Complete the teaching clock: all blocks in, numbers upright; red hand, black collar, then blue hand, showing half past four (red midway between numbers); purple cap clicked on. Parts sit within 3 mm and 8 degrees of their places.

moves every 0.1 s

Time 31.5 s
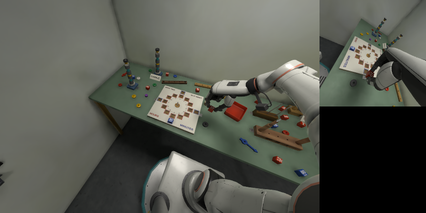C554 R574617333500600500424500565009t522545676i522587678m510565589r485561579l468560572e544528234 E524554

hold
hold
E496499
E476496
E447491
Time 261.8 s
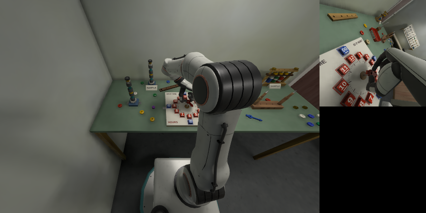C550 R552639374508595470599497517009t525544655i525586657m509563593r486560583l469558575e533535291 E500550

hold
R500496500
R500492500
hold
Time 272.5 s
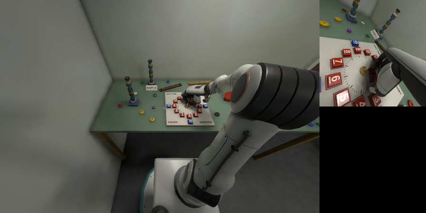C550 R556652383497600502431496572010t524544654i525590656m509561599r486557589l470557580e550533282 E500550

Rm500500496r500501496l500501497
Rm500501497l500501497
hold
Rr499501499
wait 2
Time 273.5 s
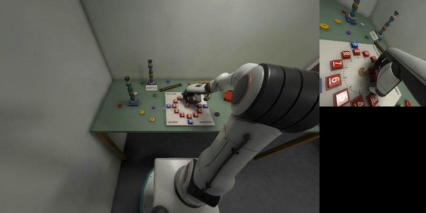C550 R556648383498600503431496573010t524545654i525589656m509562594r486559584l469558576e549532280 E500550

R499476498500509500500t501506498i501495498m500501497r500501497l501501498
R497477496500514500500t501505498i501496499m500501497r500501497l500501497
R496481494500517500500i500497499m500501497r500501497
R497486494500517500500m500501498r500502498
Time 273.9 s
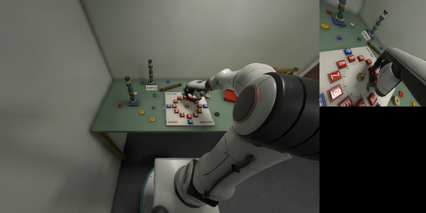C550 R555639381498600503449496586010t524545655i525589656m509564591r486560581l469559573e545530270 E500550

R497489495500517499500t501506498i501496499l500501499
R497491495500518499500t501507497i501495498m500500499r499501499
R497492494500518499500m500500499
R497493494500517500500t501507497i501494498
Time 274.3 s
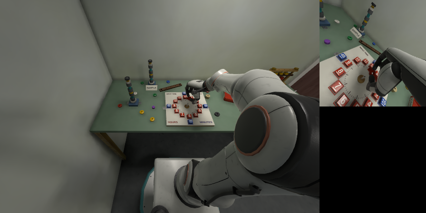C550 R554635379499600503473497596010t524545655i525589656m509564590r485561580l468560573e540529259 E500550

R497494495500517500500
R497495495500517499500
R497496495500517499500
R497496495500517500500
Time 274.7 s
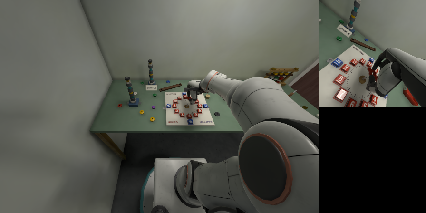C550 R553634377500600504499496600010t524545655i525589656m509564589r485561580l468560573e538529250 E500550

R497497496499515500500
R497498496499514500500
R497500496500514499500
R498502496500513499500
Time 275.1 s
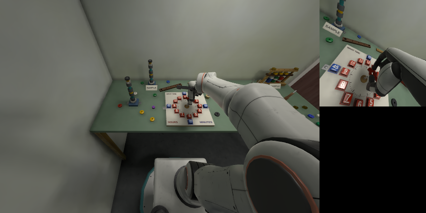C550 R552633376501600504520496598010t524545655i525589656m509564589r485561580l468560573e538530246 E500550

R499505498500510500500
R499510498500508500500
R499513498500506500500
R500513499i500495498
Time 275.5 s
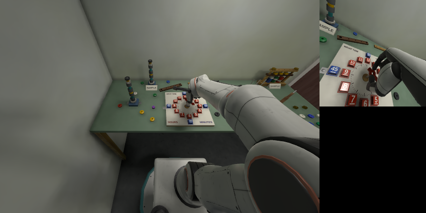C550 R551637375501600504530496595010t524545655i525589656m509564589r485561580l468560573e539530246 E500550

R500508499
R500503499t501504498i500497499
Ri500498500m500499501r500500501l501499501
Rm500499503r500499502l501499502
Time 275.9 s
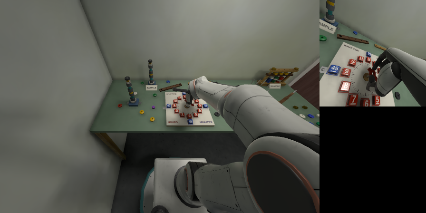C550 R551639375501600504531496595010t525545655i525589657m509564590r485561580l469559573e539529247 E500550

hold
Rt501503499m500500503r500499502l501499502
hold
hold
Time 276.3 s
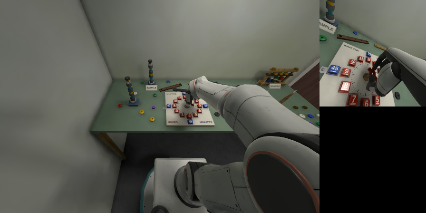C550 R551639375501600504531496595010t525545655i525589657m509563593r485560583l469558575e539529247 E500550

hold
hold
R501501500498501500500
R501502500496502501500
R501502501495502501500
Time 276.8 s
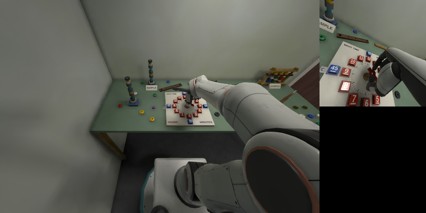C550 R551640375500600501532499595010t525545655i525589657m509563593r485560583l469558575e539529249 E500550

R501502501495502501500
R501503500495501501500
R501503500496501501500
R501503500
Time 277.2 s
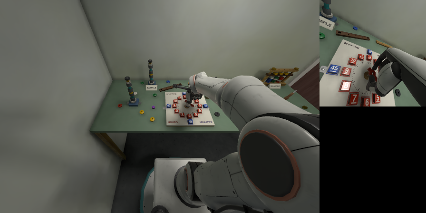C550 R551641375499600493534507594010t525545655i525589657m509563593r485560583l469558575e539529254 E500550

R500503500
R500503500
R500504499
hold
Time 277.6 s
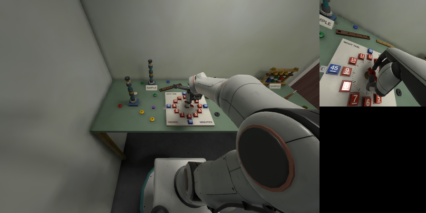C550 R551643375499600493535507594010t525545655i525589657m509563593r485560583l469558575e539529255 E500550

hold
hold
R500505499t500502499i501496498
R500511499m500500499r500500499l501500499
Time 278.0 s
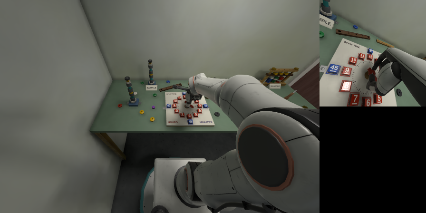C550 R551643375499600493534507594007t525548654i525589657m509563593r485560583l469558575e540529255 E500550

R500514499t500502499i501495498m500500498r500501498l501501498
R500513499t500502500m500500497r500501497l500501498
R501511498t500503500i501494498l500501498
R501509498t500503499m500501498r500501498
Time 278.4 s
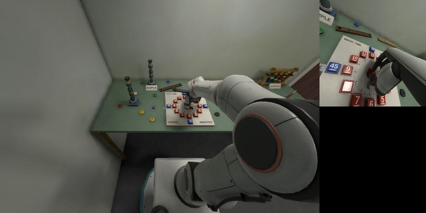C550 R551648375499600493534507594004t525550653i525588656m509563591r486560581l469559573e540529258 E500550

R500505498
Rt500503499i501493497
R500501498t500502500m500500499
hold
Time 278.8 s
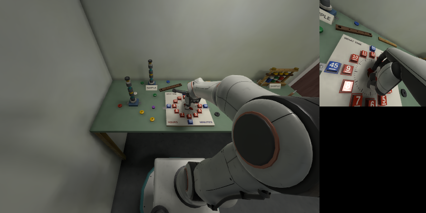C550 R551650375499600493534507594003t525552652i525587656m509564590r486561580l469559572e540529259 E500550

hold
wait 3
Rt500501500i501497499
R500500498t500499500i500499500
Ri500501500
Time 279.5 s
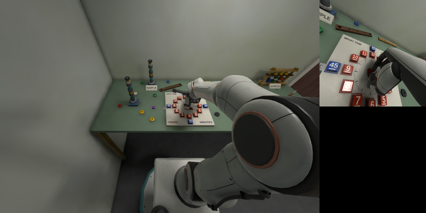C550 R552650375499600493535507594003t525551652i525587656m509564589r486561580l469559572e540529259 E500550

Rt500498500i500502500
Rt500497500i500503500
Rt500496500i499503500
Rt499488502i498509500m500498506r500497504l501498504
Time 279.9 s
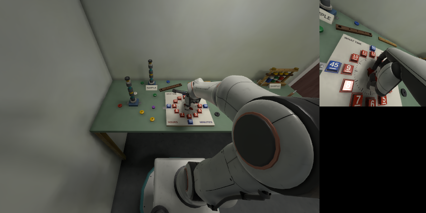C550 R552650375499600493535507594008t525548652i525591656m509564589r486561580l469559572e540529259 E500550

Rt498484501i498510500m500497510r500496505
Rt498483502i499507500m500498512r500499507l501498508
Rt499491501m500500509r500499504l501499506
Rt500499501m500501506r500500503
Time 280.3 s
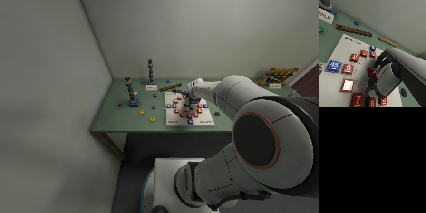C550 R552650375499600493535507594028t523531654i524599656m509562602r486558587l469556581e540529259 E500550

Rm500501504r500500503l500500502
Rt500503500r500500503l500500503
Rr500500503
R500498499t500499500i500501500r500500503
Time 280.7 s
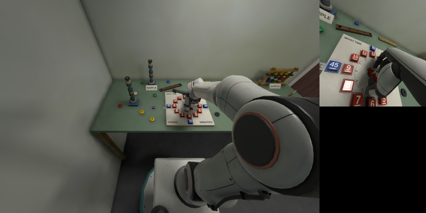C550 R552650375499600493535507594025t523534654i524599656m509562605r486558591l469556584e540529259 E500550

R500490499t500499500r500500503l501499501
R501480499
R507469498r500499502
R516465496
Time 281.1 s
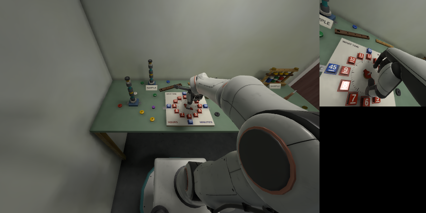C550 R554640374499600494535506594027t523533654i524600656m509562605r486557594l470555584e539529254 E500550

R531475491501500499500
R542488488502500499500
R548495486503500500500
R549497486503500499500
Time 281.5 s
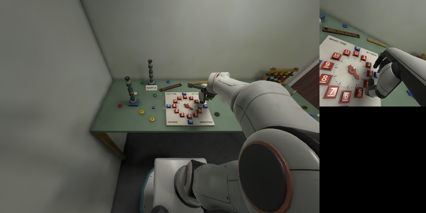C550 R571635369499600497534503594027t523533654i524600656m509562605r486557594l470555584e537530248 E500550

R548501486502500498500
R547505486502500498500
R544510487502500498500
R539514488502500499500
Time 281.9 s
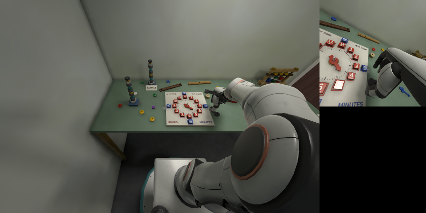C550 R591637364500600501534499594027t523533654i524600656m509562605r486557594l470555584e535529251 E500550

R533516490502500499500
R529516491
R521514493501500498500
R516514495
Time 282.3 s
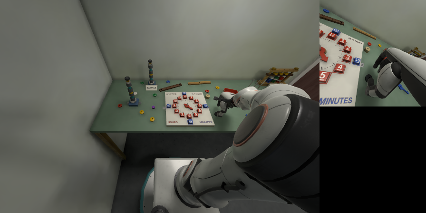C550 R602644361501600503534497594027t523533654i524600656m509562605r486557594l470555584e539529257 E500550

R510513496
R506511498
hold
hold
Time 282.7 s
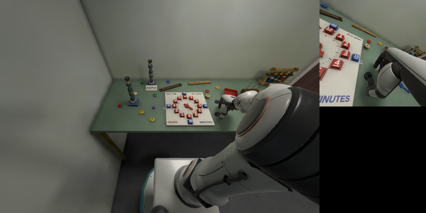C550 R605648360501600503534497594027t523533654i524600656m509562605r486557594l470555584e541529259 E500550

hold
R500500499
hold
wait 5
R499500501
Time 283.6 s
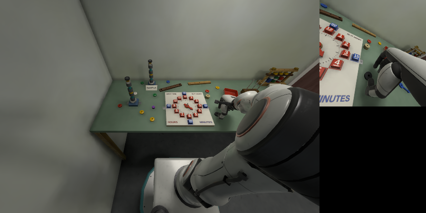C550 R605648360501600503534497594027t523533654i524600656m509562605r486557594l470555584e541529259 E500550

hold
hold
hold
R500509499
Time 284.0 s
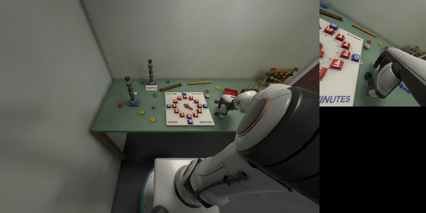C550 R604648360501600503534497594027t523533654i524600656m509562605r486557594l470555584e541529259 E500550

R500518499
R499521499
R500516500
R500509499
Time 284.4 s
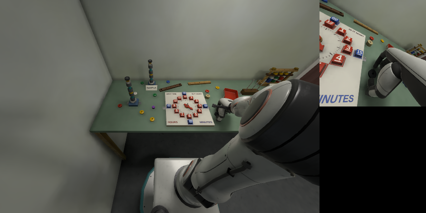C550 R604656360501600503534497594027t523533654i524600656m509562605r486557594l470555584e544529264 E500550

hold
hold
hold
Rt500504500i500497500
Rt501507500i501495500
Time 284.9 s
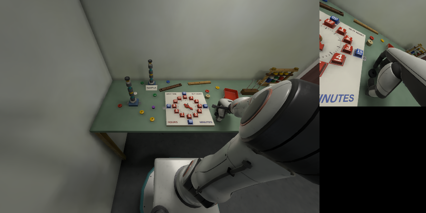C550 R604657360501600503534497594026t523534654i524599656m509562605r486557594l470555584e545529264 E500550

hold
Ri501495500
Ri500495500
hold
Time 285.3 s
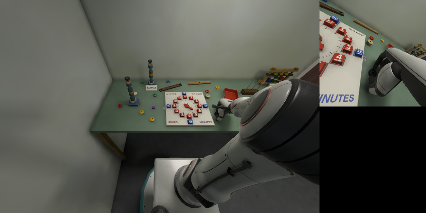C550 R604657360501600503534497594017t524540654i525593656m509562605r486557594l470555584e545529264 E500550

Rt500498500i500499500
Rt500501499i501498499m500500498r500501497l500501498
Rt500504498i501496498m500499495r500500496l501501496
Rt500505498r500500496
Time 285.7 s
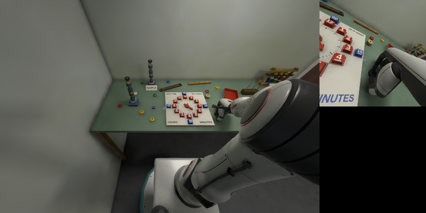C550 R604657360501600503534497594017t524539654i525592656m509562604r486557592l470556583e545529264 E500550

Rt501507498i501494498m500500495r500500496l501501496
Rm500500495r500500496l501501496
Rr500500496
Rt500506499i500494498m500500496r500501496l500501497
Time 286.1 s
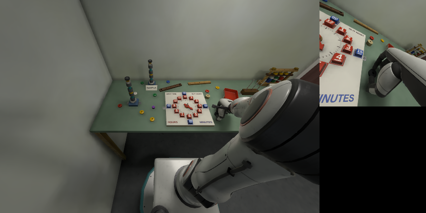C550 R604657360501600503534497594015t525541654i525591656m509562597r486557587l470557578e545529264 E500550

Rm500500496r499501496l500501497
Ri501493498m500500496r499501496l500501497
Rm500500496r499501496l500501497
hold
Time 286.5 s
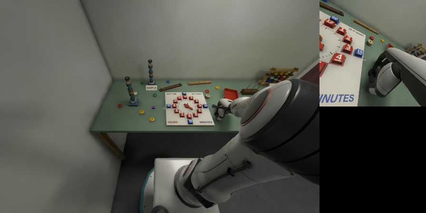C550 R604656360501600503534497594014t524541654i525591656m509562592r486558582l469558574e545529264 E500550

Rm500502498r500502498l500501498
hold
hold
R499496500m500501499r499502499
R499491500
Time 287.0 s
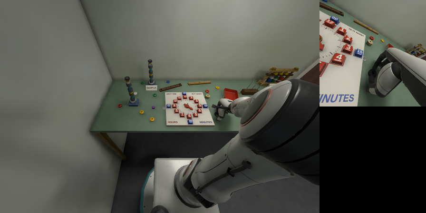C550 R604656360501600503534497594015t524541654i525591656m509564590r486560580l469559572e544529263 E500550

R498482501
R495475502
R482469505
R468467509
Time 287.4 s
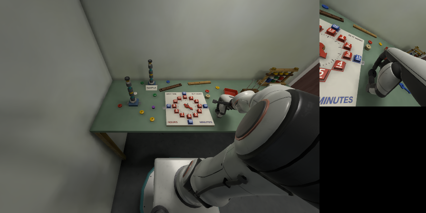C550 R600646361501600503534496594016t524540654i525591656m509564589r485561579l469559572e539529257 E500550

R458469512
R453474514
R450482514
R448489515
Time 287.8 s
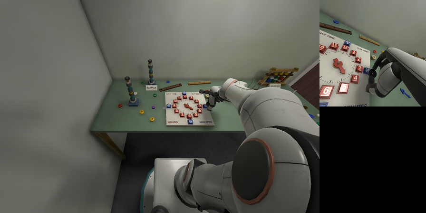C550 R584636366502600503534496594016t524541654i525591656m509564589r485561579l469559572e534530246 E500550

R449494514
R451497514
R456498513
R463501511
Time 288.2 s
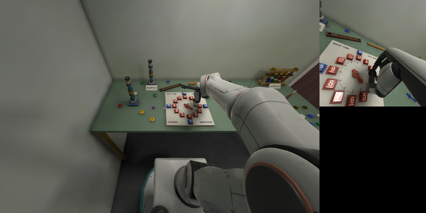C550 R563633372503600503534496594016t524540654i525591656m509564589r485561579l469559572e537530244 E500550

R473508508
R482515504
R490516502
R496514500
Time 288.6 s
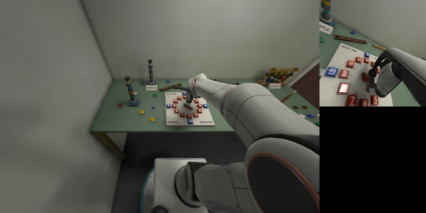C550 R552637375502600503534496594016t524540654i525591656m509564589r485561579l469559572e539529248 E500550

R500508500
hold
hold
hold
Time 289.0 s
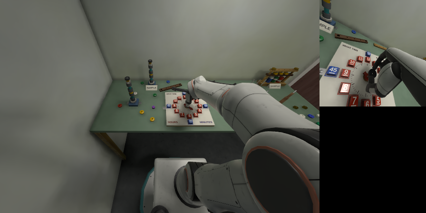C550 R551640375501600503534496594016t524541654i525591656m509564589r485561579l469559572e539529249 E500550

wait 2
R501499499
hold
R501500500
hold
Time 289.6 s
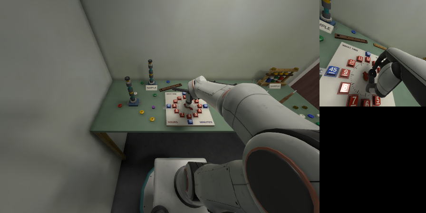C550 R552640375501600503534496594016t524540654i525591656m509564589r485561579l469559572e539529249 E500550

hold
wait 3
R501503499
R501507499
R501507499
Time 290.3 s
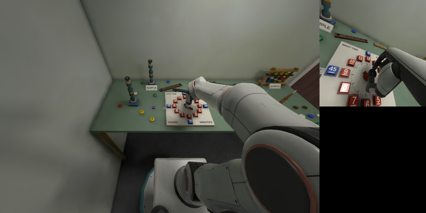C550 R552641375501600503534496594016t524540654i525591656m509564589r485561579l469559572e539529250 E500550

R501505500
R501504500
R500504500
hold
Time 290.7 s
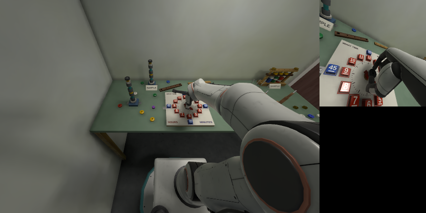C550 R552644375501600503534497594016t524540654i525591656m509564589r485561579l469559572e539529251 E500550

hold
hold
R501505500
R501511500
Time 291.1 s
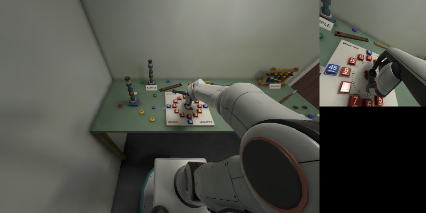C550 R552645375501600503534496594016t524540654i525590656m509564589r485561579l469559572e539529252 E500550

R501513500
R500510499
R500505499
hold
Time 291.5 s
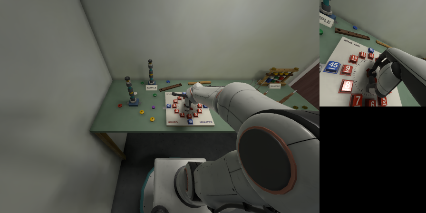C550 R552649375501600503534496594016t524540654i525590656m509564589r485561579l469559572e539529254 E500550

hold
Rt501506498i501495498
Rt500503499i500498499
Rt500499500i500501500
hold
R501500500t500498500i500501500
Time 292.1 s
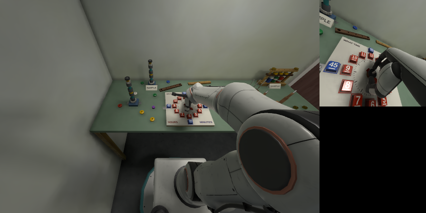C550 R552649375501600503534496594018t524539654i525592656m509564589r485561579l469559572e540529254 E500550

Rt500498500i500502500
Rt499496501i499504500
Rt499492501i499508500m500498507r500498506l501498505
Rt499495500m500497510r500498505l500498504
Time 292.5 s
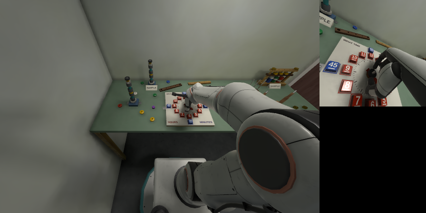C550 R552649375501600503534497594026t524533655i524598656m509563593r485560582l469558574e539529254 E500550

Rm500498512r501497510l500497508
Rm500500509r501500506l500499505
Rt500501500m500500506r500500505l501500505
Rr500500503l501500502
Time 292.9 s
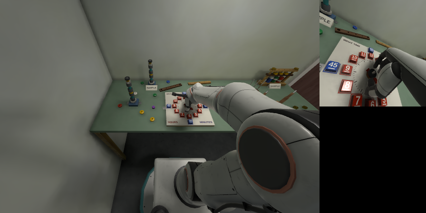C550 R552649375501600503534496594027t523532655i524600656m509562604r486559590l469557581e539529254 E500550

Rm500500502r500499504l501500502
Rr500499502l500500502
Rr500499502l500500502
hold
Rt500501500i500499500l501499501
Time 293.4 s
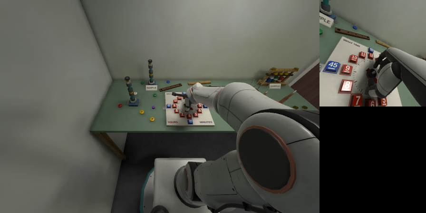C550 R552649375501600503534496594027t523533655i524600656m509562605r486557594l469556584e539529254 E500550

R500492500i500498500l501499501
R501481500
R511473498t500501500
R524470495500501500500
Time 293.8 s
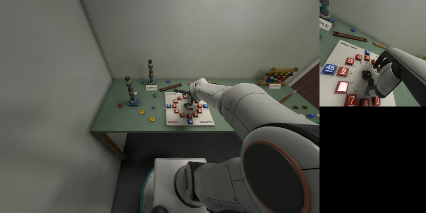C550 R555641375501600504534496594025t524534655i524599656m509562605r486557594l470555585e539529250 E500550

R537475493
R547485491500502500500
R552494490
R554497490499502499500
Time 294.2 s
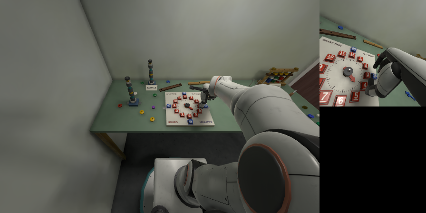C550 R575635371501600504536496593025t524534655i524599656m509562605r486557594l470555585e536530247 E500550

R553499490499503499500
R554500489
R554500489500502499500
R554500490500502499500
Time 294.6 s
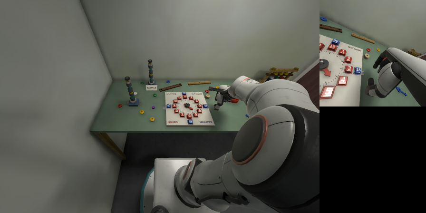C550 R599634367500600503540497592025t524534655i524599656m509562605r486557594l470555585e537529253 E500550

R553500490500502499500
R553501490500503498500
R552501489
R552500489500502499500
